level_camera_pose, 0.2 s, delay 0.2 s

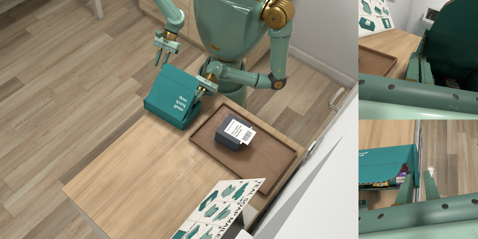R -68 1096 1011, -34 74 -57, -89 -5 46, 22. L 88 1156 858, -52 -1 -85, -85 -6 52, 2. Base. Camera 2061, 2 84 55, 100 -2 0
R483774503466574443411495546022 L522789465448499415415494552002 B500500500

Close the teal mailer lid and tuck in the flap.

R484761493488588455402482492039 L522789464448499414415494552000
